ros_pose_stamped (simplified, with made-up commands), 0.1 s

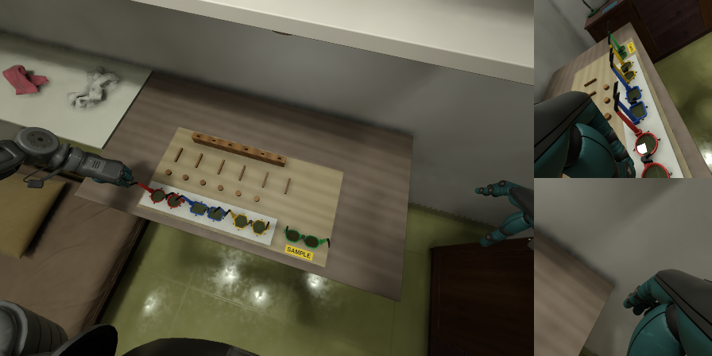R 449 -409 341, 0 0 -100, 100 0 0, 96, tips 15 -12 123, 21 106 124, 4 106 125, -13 107 122. L 303 509 167, 0 0 -100, -20 98 0, 0, tips 15 -40 124, 17 -50 125, 7 -44 68, -10 -41 60. Base. Head 17 69. Camera 213 17 821, 35 11 -93, 30 -96 0
right_pose: {position: {x: 0.4491, y: -0.4088, z: 0.3408}, orientation: {x: -0.707, y: -0.707, z: 0.000, w: 0.000}}
right_gripper: {position: 0.0960}
right_thumb: {thumb_x: 0.0150, thumb_y: -0.0121, thumb_z: 0.1231}
right_index: {index_x: 0.0211, index_y: 0.1057, index_z: 0.1242}
right_middle: {middle_x: 0.0040, middle_y: 0.1063, middle_z: 0.1253}
right_ring: {ring_x: -0.0125, ring_y: 0.1067, ring_z: 0.1216}
left_pose: {position: {x: 0.3025, y: 0.5088, z: 0.1672}, orientation: {x: 0.099, y: -0.995, z: 0.001, w: 0.001}}
left_gripper: {position: 0.0000}
left_thumb: {thumb_x: 0.0148, thumb_y: -0.0405, thumb_z: 0.1244}
left_index: {index_x: 0.0169, index_y: -0.0496, index_z: 0.1251}
left_middle: {middle_x: 0.0065, middle_y: -0.0439, middle_z: 0.0681}
left_ring: {ring_x: -0.0101, ring_y: -0.0411, ring_z: 0.0604}
base: {forward: 0.0000, left: 0.0000, turn_left: 0.000}
head: {pan: 0.301, tilt: 1.201}

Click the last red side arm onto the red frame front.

right_pose: {position: {x: 0.4490, y: -0.4093, z: 0.3412}, orientation: {x: -0.707, y: -0.707, z: 0.000, w: 0.000}}
right_thumb: {thumb_x: 0.0149, thumb_y: -0.0120, thumb_z: 0.1231}
left_pose: {position: {x: 0.3069, y: 0.5081, z: 0.1612}, orientation: {x: 0.099, y: -0.995, z: 0.000, w: 0.001}}
left_thumb: {thumb_x: 0.0158, thumb_y: -0.0505, thumb_z: 0.1214}
left_index: {index_x: 0.0179, index_y: -0.0416, index_z: 0.1221}
left_middle: {middle_x: 0.0066, middle_y: -0.0442, middle_z: 0.0681}
left_ring: {ring_x: -0.0100, ring_y: -0.0411, ring_z: 0.0610}
